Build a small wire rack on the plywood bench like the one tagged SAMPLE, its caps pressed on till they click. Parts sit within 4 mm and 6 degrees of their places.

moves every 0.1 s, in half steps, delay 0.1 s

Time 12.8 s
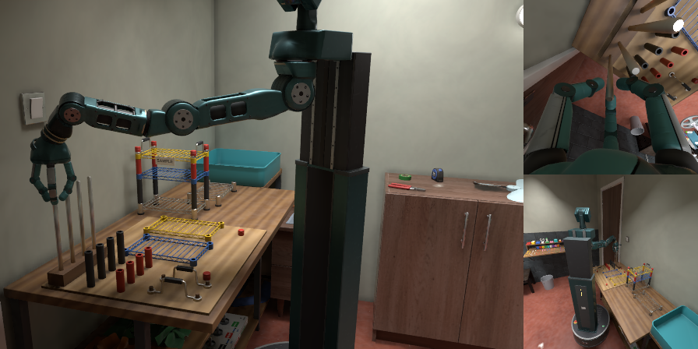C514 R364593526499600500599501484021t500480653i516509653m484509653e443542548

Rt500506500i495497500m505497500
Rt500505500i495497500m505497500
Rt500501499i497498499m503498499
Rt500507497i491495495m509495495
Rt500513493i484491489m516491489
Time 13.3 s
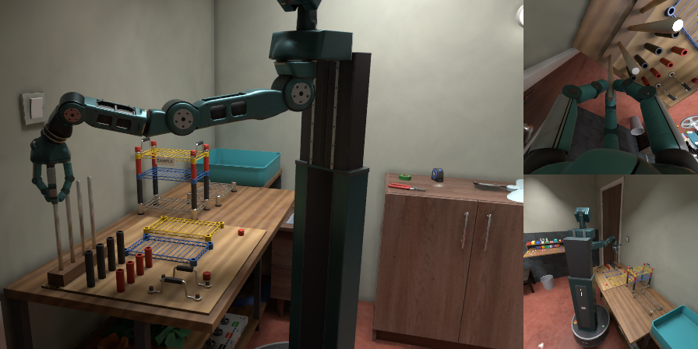C514 R364592526499600500599501484009t500486653i511506654m489506654e443542548

Rt500517490i479488485m521488485
hold
Rt500516491m519489486
Rm519489487
hold
hold
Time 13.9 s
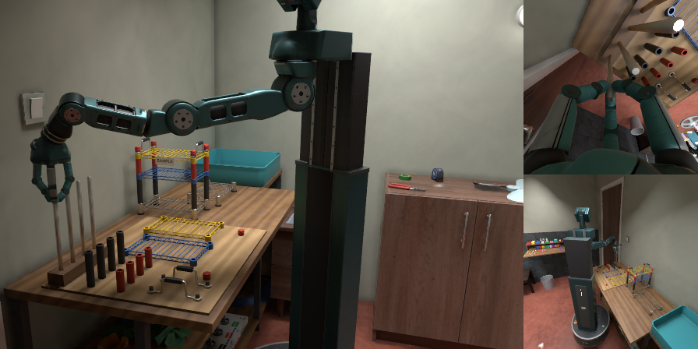C514 R364593526499600500599501484006t500488652i509505652m491505652e443542548

R500474500t500519489i476486482m523486483
R500450500t500520488i475485480m524486481
R500430500500500500500
R506426502
R522416511500506497500
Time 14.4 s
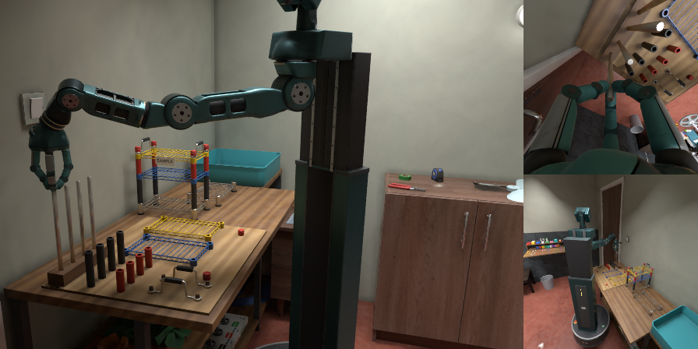C514 R364582526499600500599501484005t500488652i509505652m491505652e442538548

R540412525498510496500
R554418545498516496500
R558426565500520494500
R550436582500522494500
R538444595501522496500
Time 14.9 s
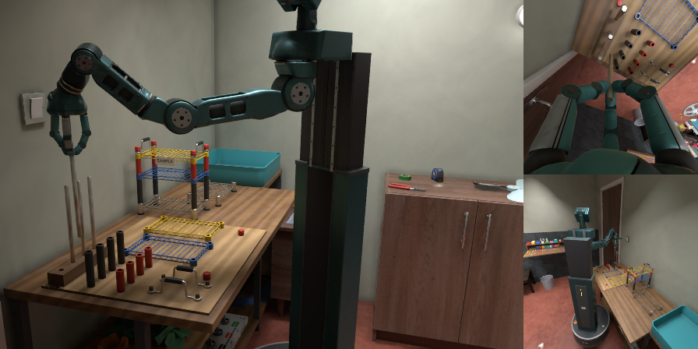C514 R375561536502600499596498472005t500488652i509505652m491505652e442541550

R529454606503522497500
R521458609504522498500
R511462611504524498500
R502466612503522500500
R498468613503522500500
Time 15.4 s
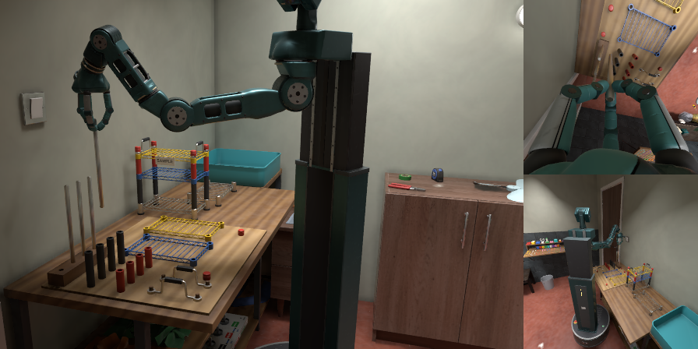C514 R381550564502600500588498453005t500488652i509505652m491505652e438542562

R497472615501522501500
R498472613503522503500
R501472613503522503500
R507472613501522501500
R512472613501522501500
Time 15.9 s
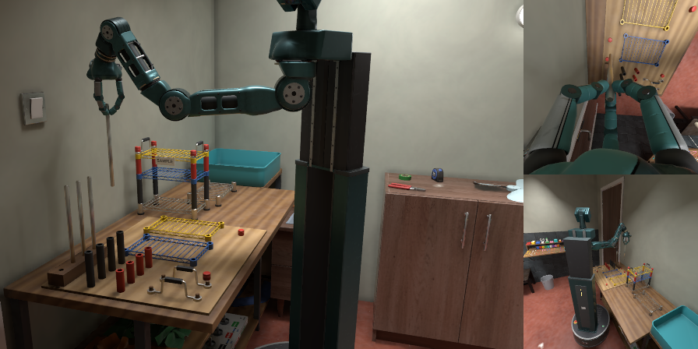C514 R380542594501600501577500436005t500488652i509505652m491505652e435536580

R518472612501522501500
R522472611501522501500
R529474609500522500500
R533472607500522500500
R538472605500522500500i475484480m524485482
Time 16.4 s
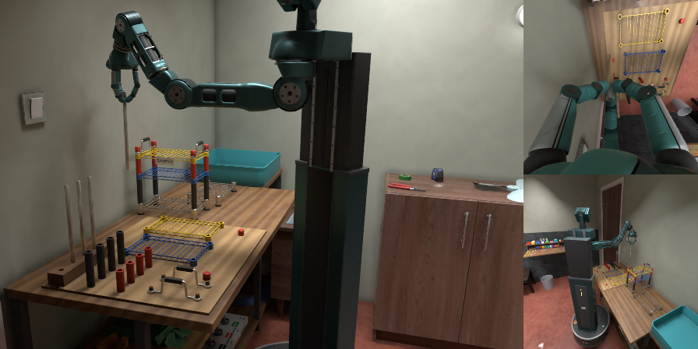C514 R387535626501600501561500421005t500488652i509505652m491505652e437529601

R540472605501524501500i475484480m524485482
R547472603501524501500i475484480m524485482
R553472600501522501500i475484481m524485482
R558474597500522500500i475484480m524485482
R560474596501524499500i475484480m524485482
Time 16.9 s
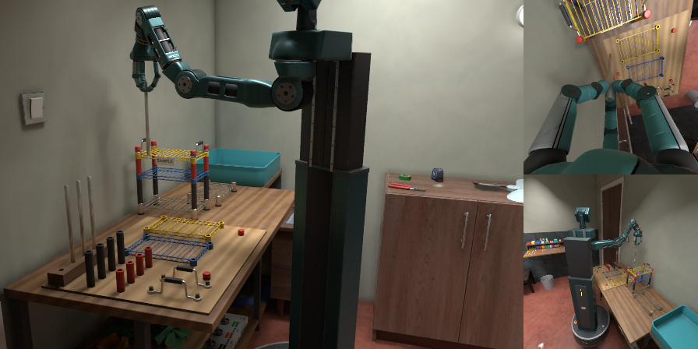C514 R397528650500600501545501411005t500488652i509505652m491505652e442523615

R565476592503524500500i475484480m524485482
R569480591504524501500i476484480m524485482
R575486588504522501500i476484480m524485482
R576488586504522501500i476484480m524485482
R579496583504522501500i476484481m524485482
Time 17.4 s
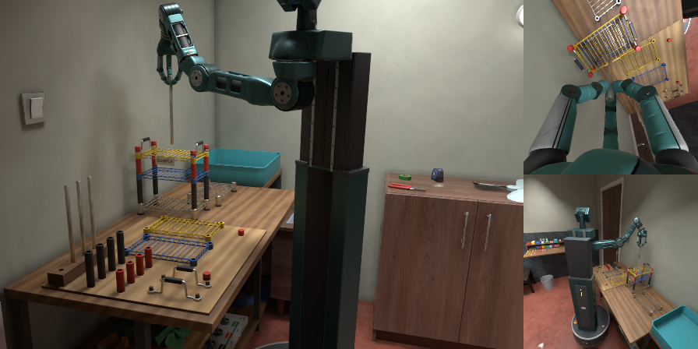C514 R415524674500600503526503403005t500488652i509505652m491505652e451519630

R579506583504524501500i476484481m524485482
R576526580506522500500i476484481m523485482
R571544574506520500500i476484480m523485482
R562568560503520500500i476484480m523485482
R554586548499518501500i476484481m523485482
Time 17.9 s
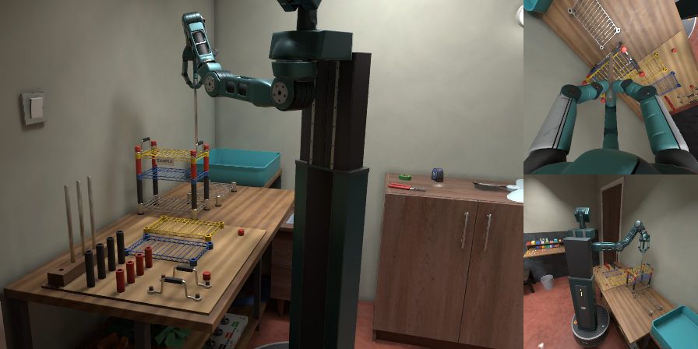C514 R434530695500600507506507400005t500488652i509505652m491505652e461524643

R546600533497516500500i476484481m523485482
R543604524497516500500i476484481m523485482
R538608518496514499500i476484480m523485482
R535608515494512500500i476484480m523485482
R535606512494512500500i476484480m523485482
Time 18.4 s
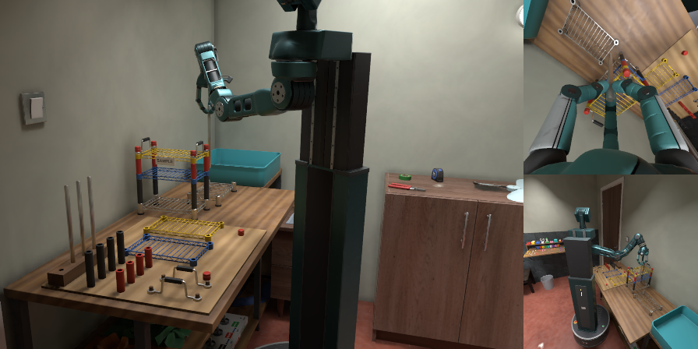C514 R447559703500600503491503400005t500488652i509505652m491505652e472550647

R530600511497512500500i476483481m523485482
R525582508497510500500i476483481m523485482
R516558506497506500500t500521488i476483480m523485482
R509530502i476483480m523485482
R503510500500502500500i476483480m523485482
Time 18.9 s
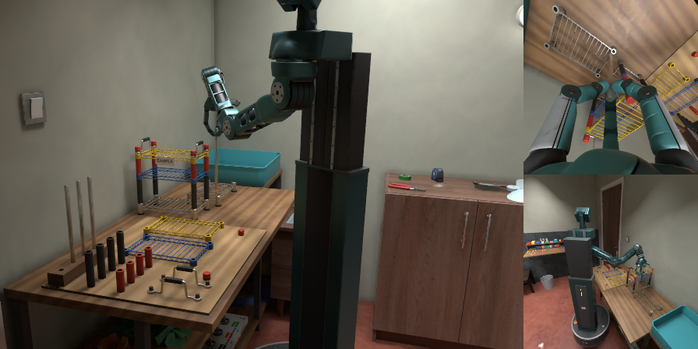C514 R452578705500600500484500401005t500488652i509505652m491505652e477562646

Ri476483480m523485482
Ri476483480m523485482
Ri476483480m523485482
Ri476483480m523485482
Ri476483480m523485482
Ri476483480m523485482
Ri476483480m523485482
Ri476483480m523485482
R501498499i476483480m523485482
R504498493i476483480m523485482
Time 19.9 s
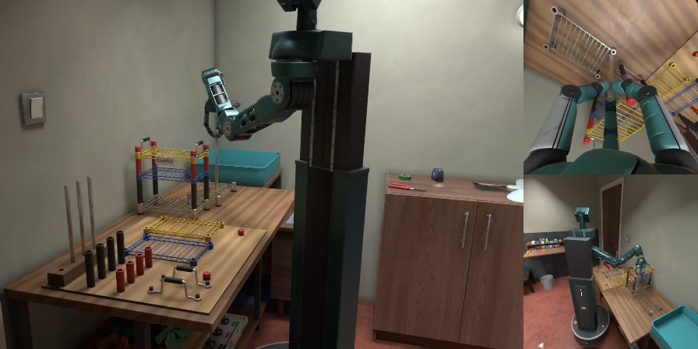C514 R452578705500600500483500401005t500488652i509505652m491505652e477563646

R508500488i476483480m523485482
R506500490i476483480m523485482
Ri476483480m523485482
Ri476483480m523485482
Ri476483480m523485482
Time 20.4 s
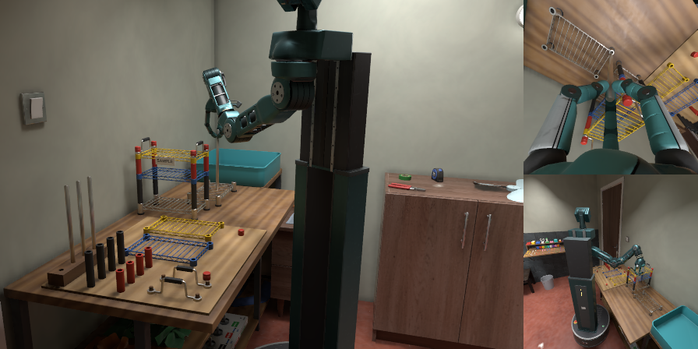C514 R453578704500600500483500401005t500488652i509505652m491505652e478564645

Ri476483480m523485482
Ri476483480m523485482
Ri476483480m523485482
Ri476483480m523485482
Ri476483480m523484482
Ri476483480m523484482
R501500499i476483480m523484482
R504506498i476483480m523484482
R506512500i476483480m523484482
R506514500i476483480m523484482
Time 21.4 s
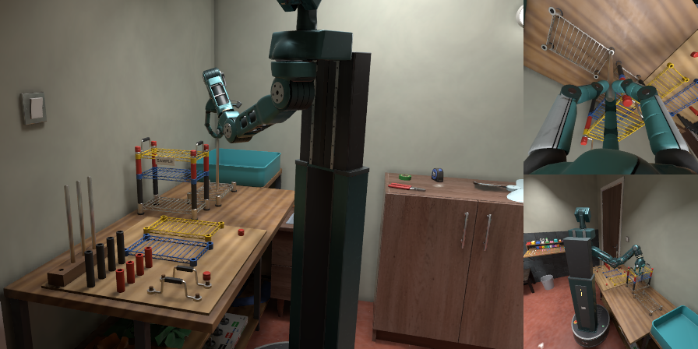C514 R454579704500600500483500401005t500488652i509505652m491505652e478565645

R504512498i476482480m523484482
R501510499i476482480m523484482
R500510500i476482480m523484482
R500512500i476482480m523484482
R501512499i476482480m523484482
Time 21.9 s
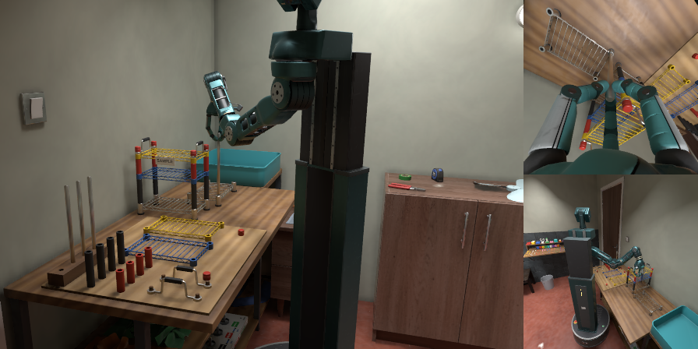C514 R454582704500600500483500401005t500488652i509505652m491505652e479567644

R501512499i476482480m523484482
R500510500i476482480m523484482
R500506500i476482480m523484482
Ri477482480m523484482
Ri477482480m523484482
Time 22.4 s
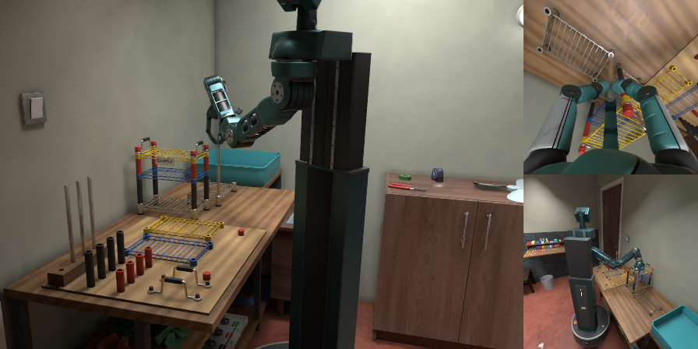C514 R455585704500600500483500401005t500488652i509505652m491505652e480569643

Ri477482480m523484482
R500502500t500519489i479483482m520485484
R499518499t500516491i482485486m517487488
R498536496501500499500t500514493i484486488m514489490
R497542495t500513494i486487490m512490492
R497536495t500512494i487488491m511491493
R500520497t500511494i488489491m510491493
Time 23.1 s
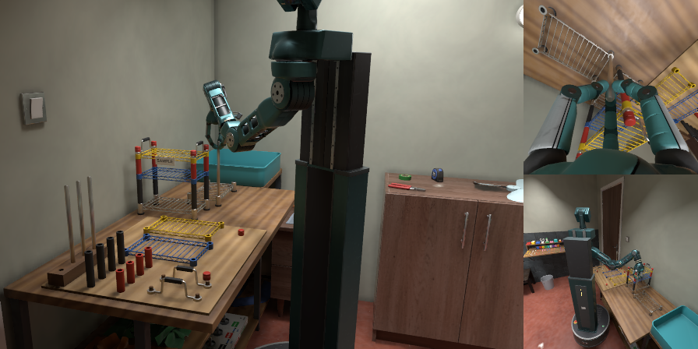C514 R454592703501600501483501401006t500488652i509505652m491505652e480573640

R501506499t500510495i489489492m510492494
Ri489489492m509492494
Ri490490492m509492494
R500502500t500507497i492492495m506494496
R500500500t500502499i497497499m502498499
R500496500t500499500i501500500m499500500
R500478500t500499500
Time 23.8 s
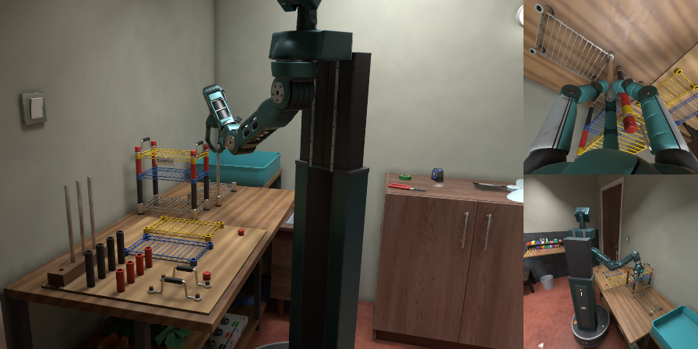C514 R454593703501600501483501401008t500487653i510506653m490506653e481574640

R500454500t500498500i501501500m499501500
R499436499t500498499i502501499m498501499
R495428493503498500500t500495499i505503499m494503499
R483432477503494500500t500491500i509505500m491505500
R466438460501488501500
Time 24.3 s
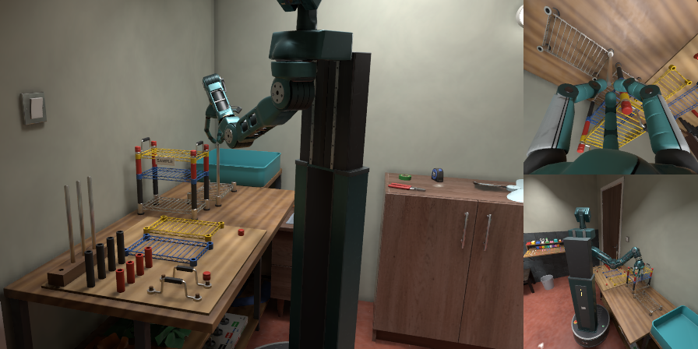C514 R454582702501600501483502401014t500483652i513507652m487507652e478568643

R447454439501482499500
R433466425503478500500
R427482417504476498500m499501500
R425492415504474498500
R424500414504474498500
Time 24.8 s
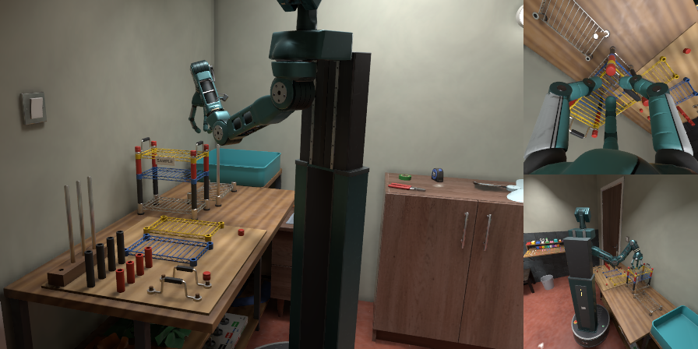C514 R440571686500600505499505400031t500476653i520512653m480512653e468565636

R427504414503474500500
R431510412503474500500
R434514409503474500500
R439516406501474499500
R443516404500476500500
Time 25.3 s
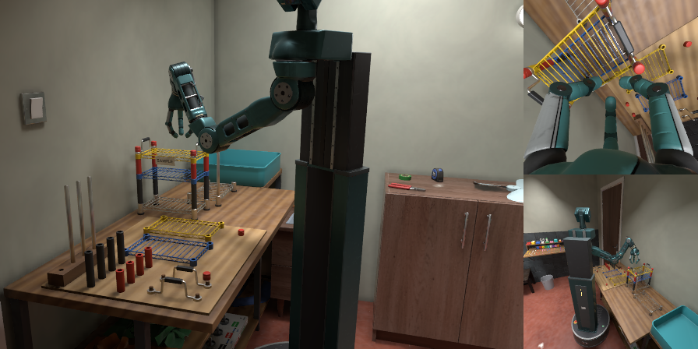C514 R421572663500600508523508403032t500476653i521512653m479512652e458570621

R445514403500476500500
R449514401499476499500
R450514400499476499500
R453510397499476499500
R456508396497476500500
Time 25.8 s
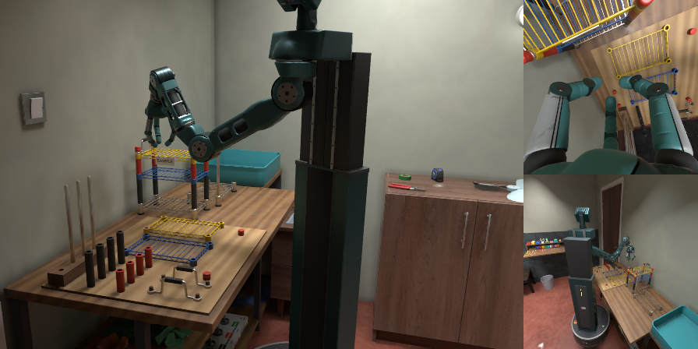C514 R407576637499600508544508411032t500476653i521512653m479512652e452573604

R458506396496476499500
R461504396496478499500
R461500393496478499500
R462498395496478499500
R464496393496476499500
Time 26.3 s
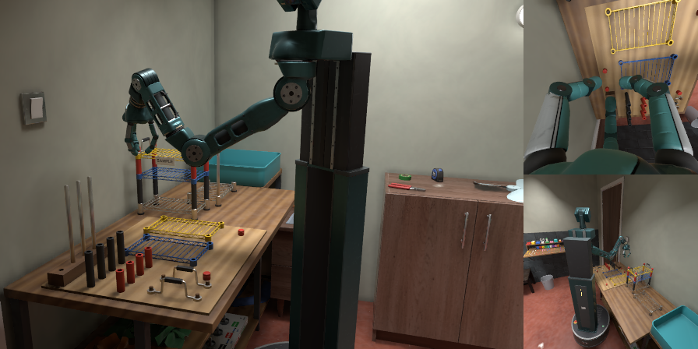C514 R397577610499600506562505422032t500476653i521512653m479512652e449573588

R464496393496476499500
R464496393496478499500
R462496395496478499500
R461498393496476499500
R460500395497476500500
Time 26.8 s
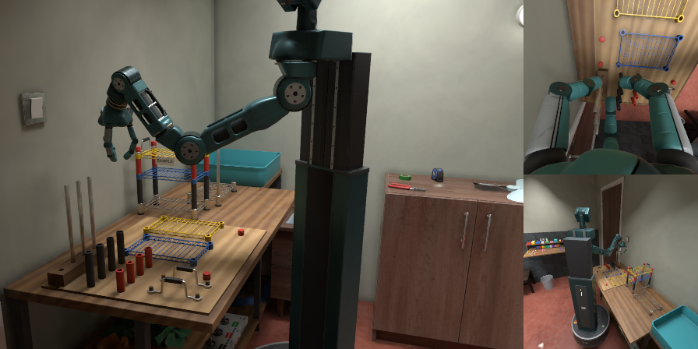C514 R386576579500600502578501438032t500476653i521512653m479512652e445566571

R458502396497476500500
R456504396497476500500
R454506398497476500500
R453512402499478501500
R455514409499478501500
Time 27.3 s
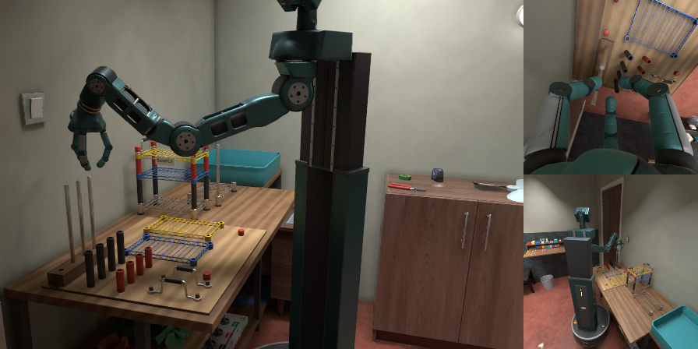C514 R376577554501600501589499454032t500476653i521512653m479512652e443558560

R462516429499482501500
R472514451497488503500
R486510477
R494502495
hold
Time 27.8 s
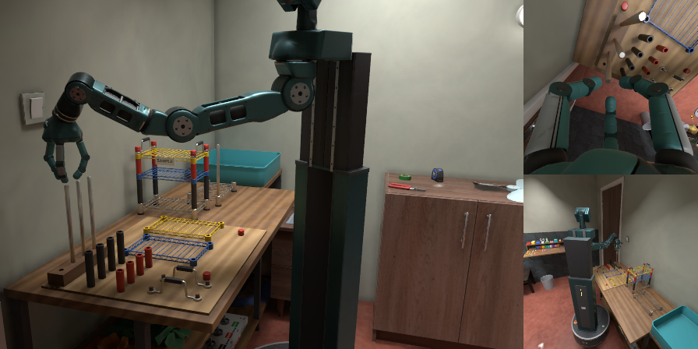C514 R368581537501600500594499467032t500476653i521512653m479512652e442547553

hold
hold
R497522500t500503500i497498500m502499500
R496542502t500505500i495497500m504497500
R497554503t500505500
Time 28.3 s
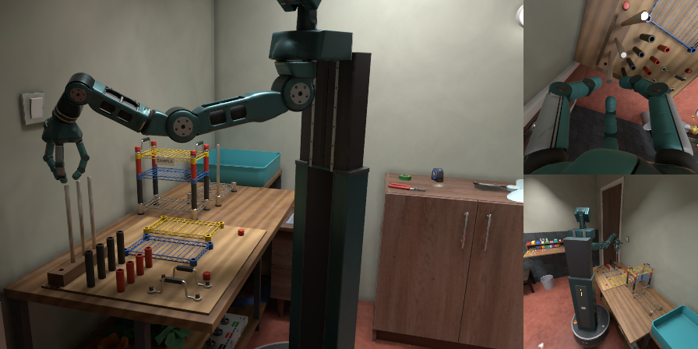C514 R368582537500600500594500467031t500476653i520512653m479512652e442548553

R499548501501498501500t500505500i495497500m505497500
R500534500t500505500i495497500m505497500
R500514500500500500500t500505500i495497500m505497500
Rt500505500i495497500m505497500
R500500500t500505500i495497500m505497500
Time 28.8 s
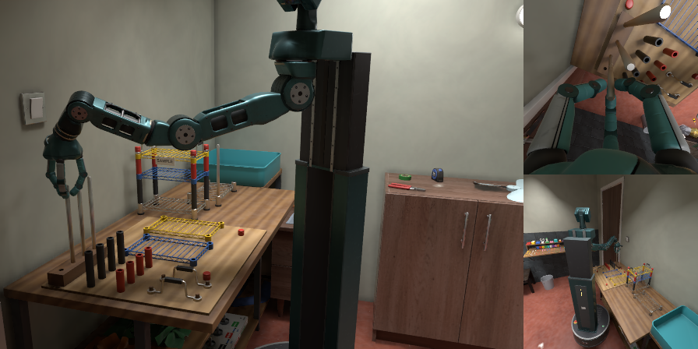C514 R367593538500600500594500467014t500485653i513507653m486508653e444553553

Rt500505500i495497500m505497500
Rt500504498i494497497m505497497
Rt500509494i487492491m513493491
Rt500515491i480489485m520489486
R500496500t500518489i477487482m523487483
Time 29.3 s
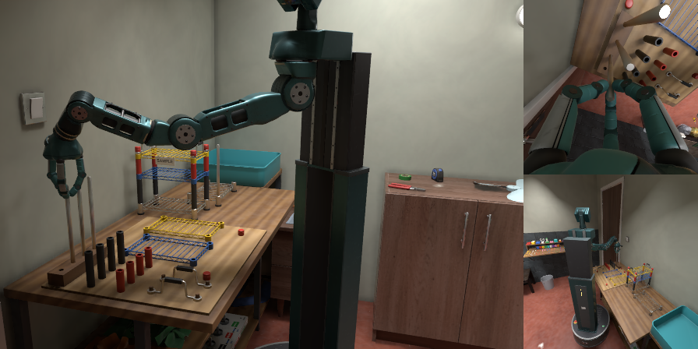C514 R367593538500600500594500467007t500488653i510505653m489506653e444553553

R500474500t500520488i475486481m525486481
R500450500
R500434500
R506428502
R520422510500504497500
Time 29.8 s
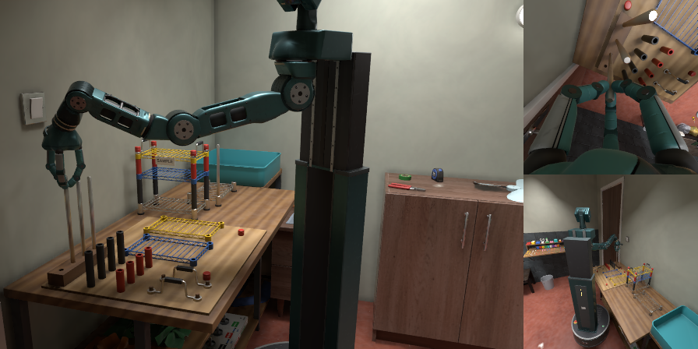C514 R367584538500600500594500467005t500488652i509505652m490506652e442549553

R537416522500508497500
R551418542500512497500
R557426559498514496500
R549436578500516494500
R534444591501518496500
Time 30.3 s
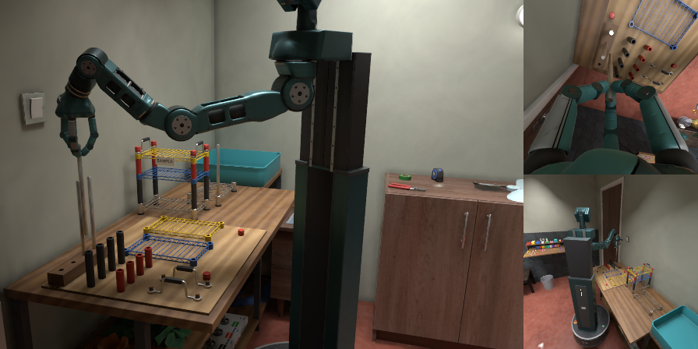C514 R377564546501600499592499460005t500488652i509505652m490506652e441547555

R517450601504518498500
R508454603503518500500
R498456605503518500500
R495458608501518501500
R496460606501518501500
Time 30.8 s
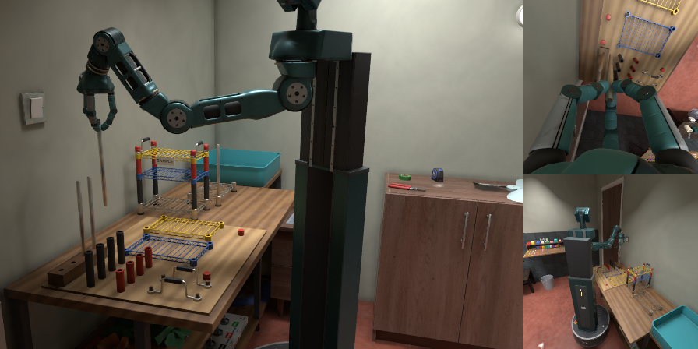C514 R381551571502600500584499446005t500488652i509505652m490506652e437543568

R499462606501518501500
R504462607501518501500
R508464609501518501500
R513464605501518501500
R519466605501518501500
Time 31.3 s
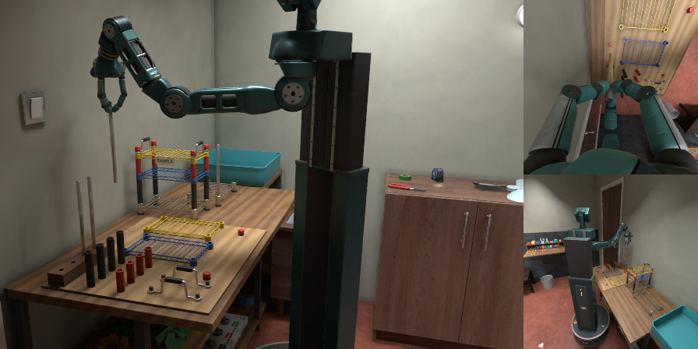C514 R381541599501600501574500433005t500488652i509505652m490506652e435534585

R525468605500518500500
R529468606500518500500
R533470604501518501500
R537472603501518501500
R541472601501518501500
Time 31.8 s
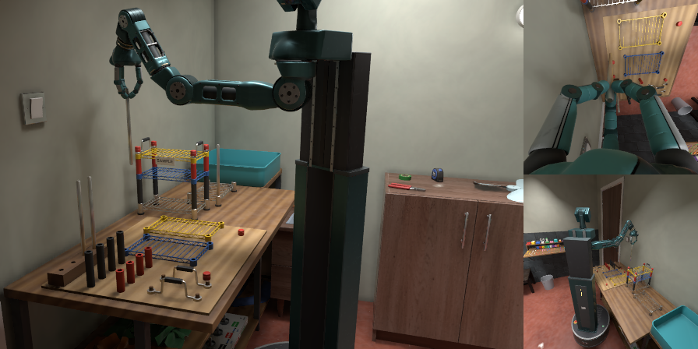C514 R387533627500600501562500421005t500488652i509505652m490506652e437527602

R544474601500518500500
R547476601500518500500
R549478602503518500500
R549480602504516501500
R547482601504516501500
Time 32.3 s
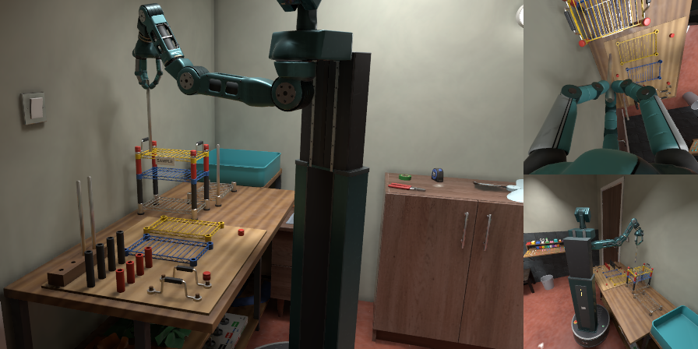C514 R398526654500600501548501412005t500488652i509505652m490506652e444520619

R546484602504516501500
R546488602506516500500m524485481
R546496602506518500500m524485481
R544506601507518501500m524485481
R541520598507518501500m524485481
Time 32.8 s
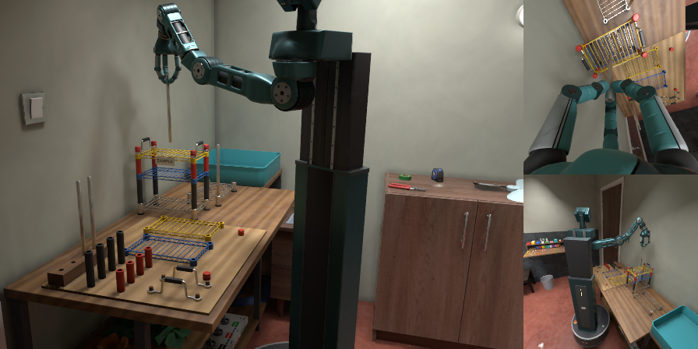C514 R410523681501600505534504406005t500488652i509505652m490506652e453512633

R538538590507518501500m524484481
R530564575504516501500m524484481
R521586558501516501500m524484481
R513602543496516502500m524484481
R509606532496516502500m524484482
